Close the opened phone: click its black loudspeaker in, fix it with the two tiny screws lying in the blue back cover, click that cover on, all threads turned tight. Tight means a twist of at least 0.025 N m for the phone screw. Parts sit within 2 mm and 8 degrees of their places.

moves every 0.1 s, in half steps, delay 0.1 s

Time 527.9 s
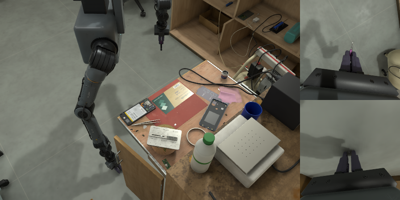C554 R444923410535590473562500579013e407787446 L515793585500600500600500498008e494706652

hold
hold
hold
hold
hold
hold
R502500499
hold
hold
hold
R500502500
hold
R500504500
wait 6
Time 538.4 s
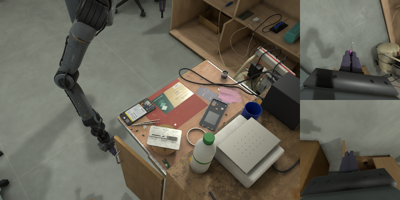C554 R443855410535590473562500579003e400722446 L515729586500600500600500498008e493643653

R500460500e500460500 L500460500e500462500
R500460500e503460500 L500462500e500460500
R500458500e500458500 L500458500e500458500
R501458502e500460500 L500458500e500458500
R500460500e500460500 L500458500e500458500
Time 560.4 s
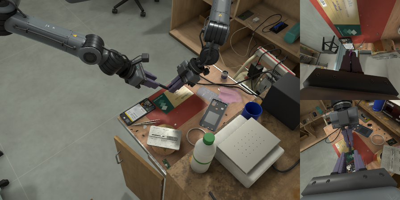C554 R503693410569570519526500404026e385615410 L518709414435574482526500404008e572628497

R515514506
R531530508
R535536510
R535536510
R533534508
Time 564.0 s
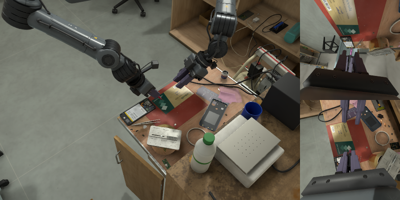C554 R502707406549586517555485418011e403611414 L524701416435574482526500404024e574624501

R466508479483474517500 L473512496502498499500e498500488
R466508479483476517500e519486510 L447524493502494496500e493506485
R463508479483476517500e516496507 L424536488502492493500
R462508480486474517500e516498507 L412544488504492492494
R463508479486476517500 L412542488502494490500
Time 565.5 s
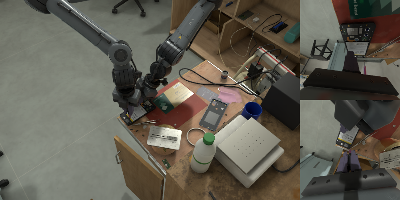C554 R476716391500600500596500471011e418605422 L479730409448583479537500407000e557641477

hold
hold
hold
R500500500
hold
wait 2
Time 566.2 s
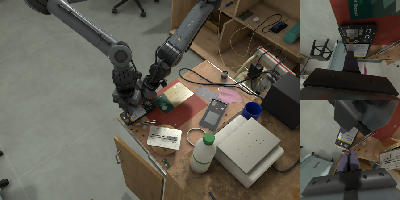C554 R476716391500600500596500470011e418605422 L479731409448583479538500407000e557642477

L500506500
L502510499
L501510502
L501508502
hold
L500504500
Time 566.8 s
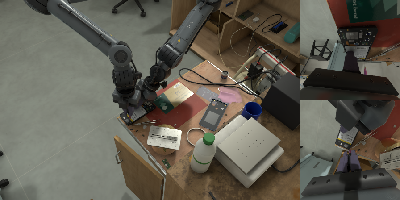C554 R476716391500600500596500470011e418605422 L479733409448583479537500407000e557643477

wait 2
R500504500
R500510500
R501510502
R501508502
hold
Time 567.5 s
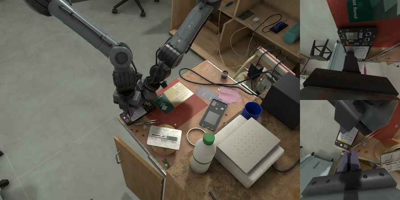C554 R476718391500600500596500470011e419606422 L479733409448583479537500407000e556643477

hold
hold
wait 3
R499500498500498503500
hold
hold
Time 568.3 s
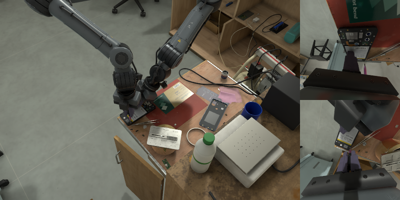C554 R476718391500600500596500471011e420607423 L479733409448583479537500407000e557643477

hold
R498500501500502497500
hold
R500498500500500497500
hold
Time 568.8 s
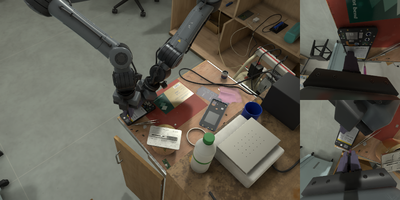C554 R476719391500600500596500470011e419606422 L479733409448583479537500407000e557643477

hold
hold
R498502501498500501500
R500502503497500503500
R501500502
hold
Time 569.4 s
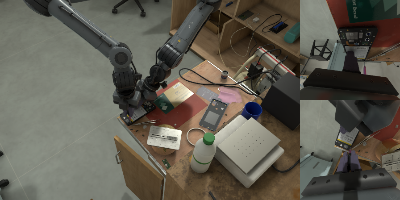C554 R476719391500600499596499471011e419606422 L479733409448583479537500407000e556643477

hold
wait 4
R500502500
R500504500
R498506501
R498506501
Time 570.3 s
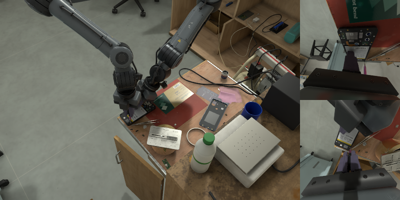C554 R476719391500600499596500471011e419607422 L479733409448583479537500407000e556643477

R497506503
R497508503500506500500e495516494
R498508504500544500500e486534486
R500508503502584499500e486542486
R498508501502600499500e483542486
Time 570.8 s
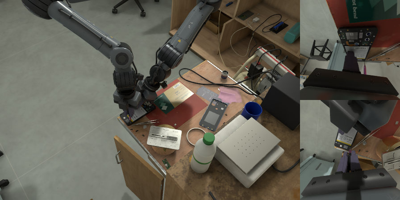C554 R476719391500600498590499457011e417609421 L479733409448583479537500407000e556643477

R498508501502604499500e487538490
R498508501502604499500
R498508501502604499500
R498508501502604499500
R498510501502604499500
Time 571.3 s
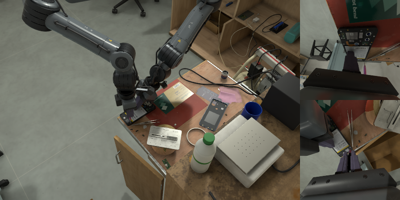C554 R476719391500600499516499401011e414618418 L479733408448583479537500407000e556643477

R497510503500604500500e492522496
R497508503499604498500e493522498 Le500496497
R497508503500604497500e492524494
R497510500502606499500e497520500
R497508500502604499500e497510500
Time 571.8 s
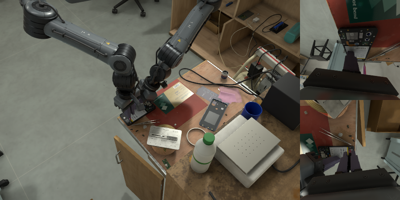C554 R476719391501600499426500433011e411624417 L479733408448583479537500407000e556642476

R497508503499604498500e500500497
R497510503500604500500e500502503
R497508503500604500500e503506500
R497508503500602500500e501506502
R497510503502602499500e498506501
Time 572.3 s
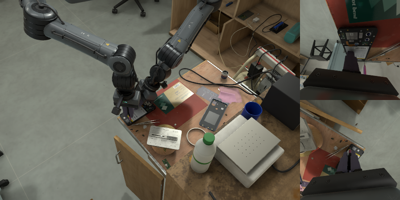C554 R476719390500600499404501526011e411625417 L479733408448583479537500407000e557642477

R497508503502604499500e502506499
R495508504500604500500e498502501
R495508504500604500500e500500500
R497508503500604500500e504502502
R497508503500604500500e503504503
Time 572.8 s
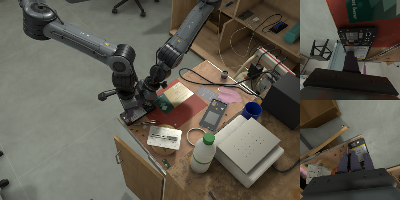C554 R476719391501600498469502595011e411625417 L479733408448583479537500407000e557642477

R498510504500604500500e503502503
R498510504502602499500e503504500
R498508504502602499500e501502502
R498510504500604500500e498510504
R498508504500598500500e498520501
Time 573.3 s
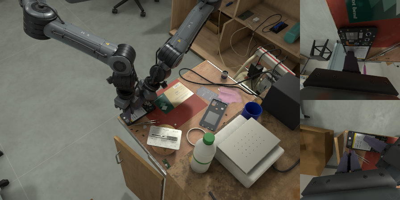C554 R476719391500600499563501578011e411624417 L479733408448583479538500407000e556642476

R498508504500560500500
R497510503
hold
R497508503500500500500
hold
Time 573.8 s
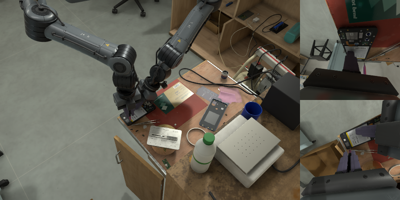C554 R476719391500600499591501542011e411626417 L479733408448583479537500407000e556642477

hold
R498502501
R498496501
R500490500e506482500
R500486500500494500500e504472499
R500490500500458500500
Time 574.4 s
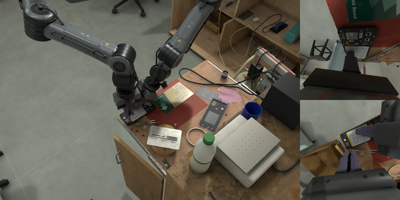C554 R475718391500600498591501541011e411625417 L479733408448583479538500407000e556642477

R500496500501418502500
R500500500501402502500
R499500498500400500500
R497500500498400501500
R499500498498400501500
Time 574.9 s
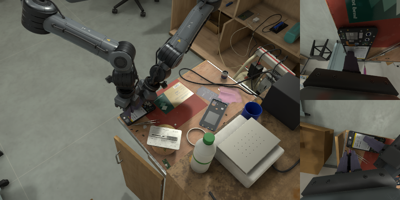C554 R476717391500600499541501591011e412619417 L479733408448583479538500407000e556642476

R500500500501398502500
R500500500501398502500
R500500500498400501500
R500500500498400501500e503486503
R500500500500400500500e501496502
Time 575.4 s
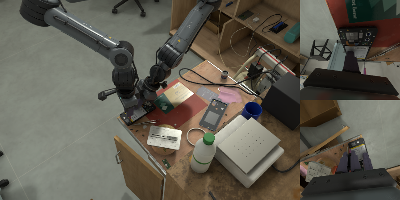C554 R476717390500600498448501585011e415613419 L479733408448583479538500407000e556642476

R502500499500400500500e501496502
R502500499498400501500e500500500
R501502502500400503500e499502498
R500500500500400503500e499502498
R500500500500398500500e500502500
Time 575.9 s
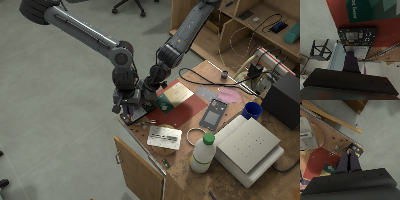C554 R476717390500600499400501505011e415612419 L479733408448583479538500407000e556642477

R501500502500398500500e500500500
R500500503498400501500e500500500
R500502503500400503500e500498500
R500500503501400502500e500500500
R501500502501400502500e499502498
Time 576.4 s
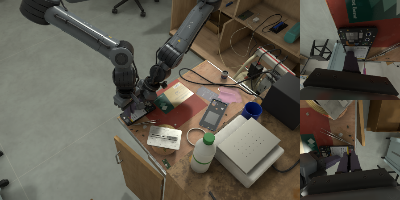C554 R476717391500600499440499420011e415612419 L479733408448583479538500407000e556642477

R500500500498398501500e500500500
R500500503498398501500e500498500
R498500501501400502500e500498500
R498502501501400502500e500498500
R498500501498400501500
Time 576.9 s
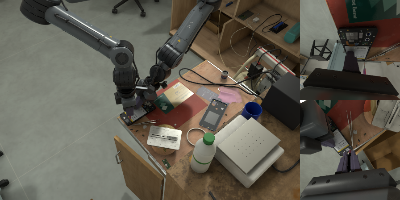C554 R476717391500600499532499405011e415612419 L479733408448583478538500407000e556642477

R498500501498398501500e508482506
R498500501501406502500
R498500501501444502500
R500500500500482500500
hold
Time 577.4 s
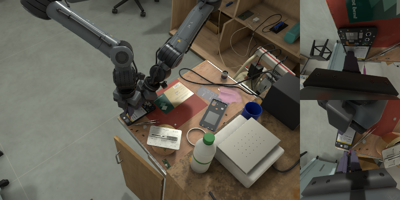C554 R476717391500600499592500460011e417608421 L479733408448583479538500407000e556642477

R500500500500500500500
hold
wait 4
R498506501
R498512501
R500510503
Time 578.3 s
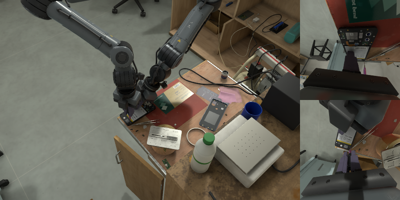C554 R476718391500600499592500461011e417608421 L479733408448583479538500407000e556642477

R501506502
R498506501
R497506503
R497506503
R497508503500506500500
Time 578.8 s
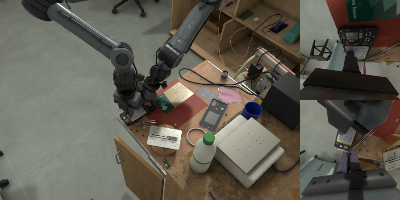C554 R476719391500600499592499461011e417610421 L479733408448583479538500407000e556642477

R497508503500544500500
R498508501500584500500e484542487
R498508501500600500500
R498508501502602499500
R498508501502604499500
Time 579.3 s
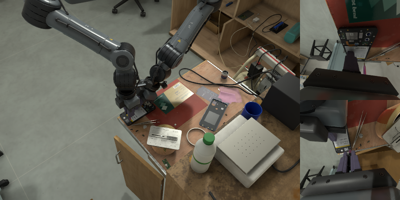C554 R476719391500600499552499415011e415616419 L479733408448583479538500407000e557643477

R498508501502604499500
R498508501500604500500
R497508503500604500500e496526498
R496508501499604498500e492522496
R496510501500604497500e493518495
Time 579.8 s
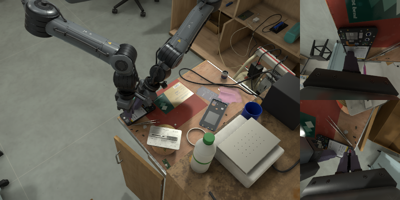C554 R476719391500600499457499410011e413623418 L479733408448583479538500407000e556642477

R496508501502604499500e500510497
R496508501500604500500e504502499
R496508501500604500500e500502500
R496508501500604500500e498506501
R496508501500604500500e500504500
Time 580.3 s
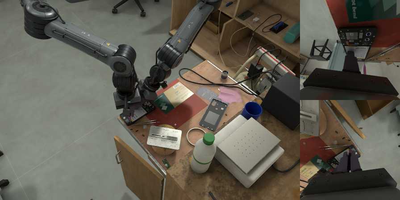C554 R476719390500600499401500486011e412624417 L479733408448583479538500407000e556642476

R495508504500604500500e497504500
R495508504500604500500e502504499
R495510504500604500500e498504501
R495510504500604500500e500504500
R495508504500604500500e500504500
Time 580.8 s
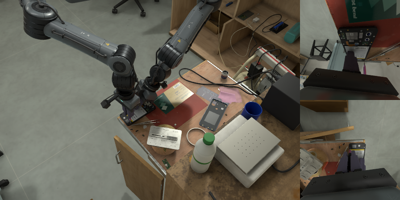C554 R476719390500600499434501575011e412624417 L479733408448583479537500407000e556642476

R495508504500602500500e500504500
R495510504500604500500e498506501
R497508505502604499500e499504498
R497508505502604499500e502504499
R497510505501604502500e505506503
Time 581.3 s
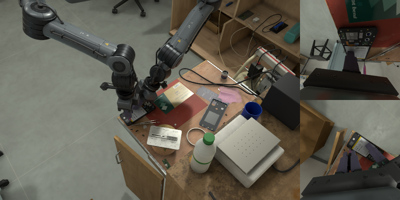C554 R475719391501600499526501596011e411624417 L479733408448583479538500407000e556642477

R497510505501604502500e505506503
R498508504500604500500e501512502
R498510504502596499500e496520501
R498510504502560499500
hold
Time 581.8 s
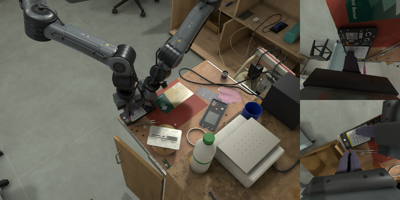C554 R476719391500600499593500537011e411626417 L479733408448583479538500407000e556642477

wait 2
R498502504
R498496501
R500490500
R500486500500494500500e504478499
R500490500498458501500e506470500
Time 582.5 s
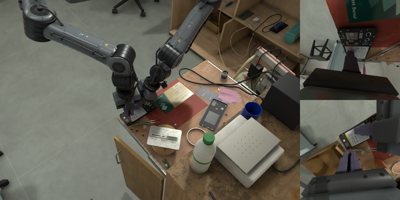C554 R476718391500600499594500534011e411626417 L479733408448583478538500407000e556642477

R500498500500418500500e506468500
R498500501501400502500
R499498498500398503500
R499502498500398500500
R497500500500398500500
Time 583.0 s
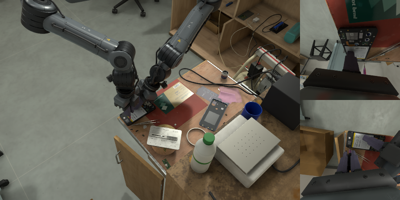C554 R475717391500600499548501588011e413618418 L479733408448583479538500407000e556642477

R499500498498398501500
R500500500500398503500
R500500500501398502500
R499500498500398500500e501494502
R500500500500398500500e500504500
